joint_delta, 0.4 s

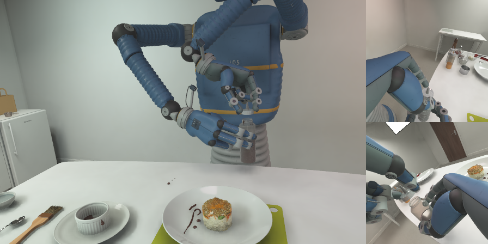R joints 94 23 39 96 -97 30 77, 593 92 137, -37 83 -43, 91 41 0, 51, tips 26 36 198, 41 112 200, 11 113 199, -18 68 90. L joints 115 -8 51 94 110 99 42, 585 98 247, 49 33 -81, 56 -83 0, 21, tips 28 -42 198, 28 -107 200, 11 -70 109, -19 -67 97. Torso joints 465. Camera 1528 185 447, -91 -33 -25, -32 95 -7

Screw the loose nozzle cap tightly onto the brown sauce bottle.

R500500500500500500501485t503529493i498483496m500487496r500500500 L491496495496496495504485t500496499i500504499m500500500r500500499
